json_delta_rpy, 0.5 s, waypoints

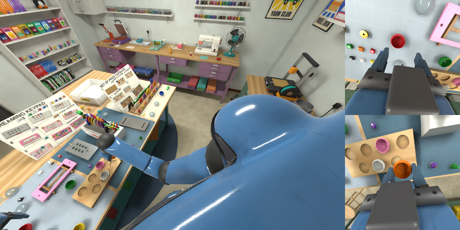R 540 51 944, 27 16 -95, 50 -87 0, 49. L 512 512 917, 3 2 -100, 56 -83 0, 72. Base. Head -40 49. Camera 90 -50 1630, 51 -43 -75, -64 -77 0

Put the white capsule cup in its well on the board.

{"right": {"position": {"x": -2.1, "y": 28.6, "z": -24.6}, "rotation": {"roll": -2.0, "pitch": 3.1, "yaw": 2.5}, "grip": 0.50}, "left": {"position": {"x": 1.1, "y": 24.4, "z": -19.8}, "rotation": {"roll": -1.1, "pitch": 1.8, "yaw": 2.3}}}
